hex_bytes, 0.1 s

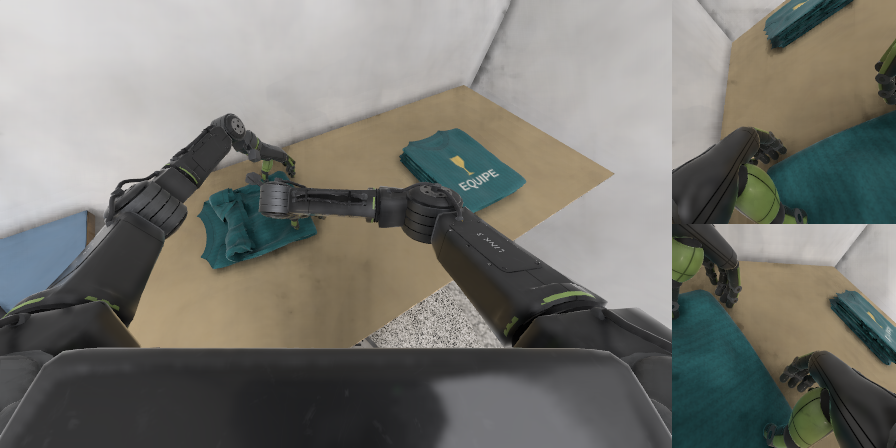R -91 556 372, -13 99 0, 62 8 78, 56, tips 15 12 124, 21 83 125, 4 84 125, -13 84 122, -27 83 111. L -190 558 539, -4 99 -11, -80 -10 -59, 74, tips 15 -2 124, 21 -91 126, 4 -91 126, -13 -92 121, -27 -92 108. Base. Head 0 57. Camera 598, 0 84 54, 100 0 0

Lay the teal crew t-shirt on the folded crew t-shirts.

7FB80883A8008008006548008008008008008008008008008008008008008008007FB7F78377FF80380F3C5800800800800800800800800800800800800800800800800800800800800
